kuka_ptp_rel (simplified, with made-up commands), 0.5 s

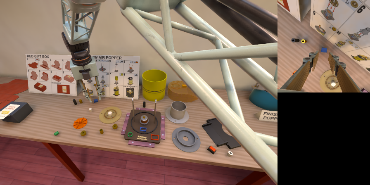R joints -46 59 64 -1 54 16, 741 720 54, 4 2 -100, 50 -87 0, 41. Torso joints 52. Base. Camera 202 349 545, 77 13 -62, 14 -99 -3

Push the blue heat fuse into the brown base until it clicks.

PTP_REL {A1 0.02, A2 1.68, A3 -0.34, A4 -0.03, A5 -1.34, A6 0.28}
